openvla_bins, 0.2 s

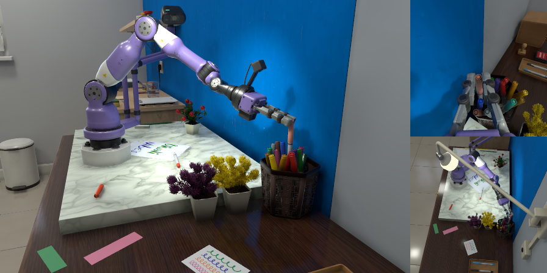R 191 -39 717, 74 46 -49, -62 19 -76, 10. Camera 330, 0 -96 -28

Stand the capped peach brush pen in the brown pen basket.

128 147 133 128 128 128 0
